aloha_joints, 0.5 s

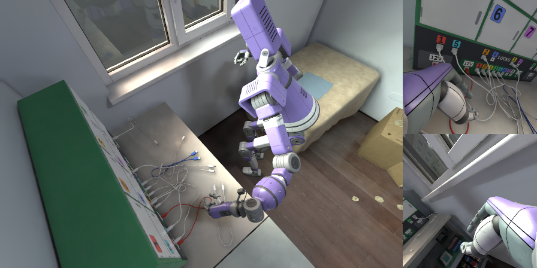R joints -9 16 62 136 111 -74 21, 278 -282 127, 22 91 -36, 97 -24 0, 13, tips 15 27 124, 15 66 125, 6 44 74, -10 41 66. L joints -15 40 81 81 107 -68 7, 237 656 105, 65 -50 -58, -61 -79 0, 12, tips 15 -28 124, 15 -66 126, 6 -44 74, -10 -40 66. Torso joints 343. Base. Camera 135 865 1006, 22 -50 -84, -95 -29 -7
[-0.260, 0.701, 1.419, 1.415, 1.859, -1.181, 0.127, 0.13, 0.015, -0.028, 0.124, 0.015, -0.066, 0.126, 0.006, -0.044, 0.074, -0.010, -0.040, 0.066, -0.150, 0.276, 1.076, 2.376, 1.934, -1.299, 0.363, 0.13, 0.015, 0.027, 0.124, 0.015, 0.066, 0.125, 0.006, 0.044, 0.074, -0.010, 0.041, 0.066, 0.343, 0.000, 0.000, 0.000]

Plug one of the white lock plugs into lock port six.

[-0.221, 0.856, 1.361, 1.097, 1.971, -1.511, -0.273, 0.13, 0.015, -0.027, 0.124, 0.015, -0.066, 0.126, 0.006, -0.044, 0.074, -0.010, -0.040, 0.066, -0.150, 0.276, 1.076, 2.376, 1.933, -1.298, 0.363, 0.13, 0.015, 0.027, 0.124, 0.015, 0.067, 0.125, 0.006, 0.043, 0.074, -0.010, 0.041, 0.066, 0.343, 0.000, 0.000, 0.000]
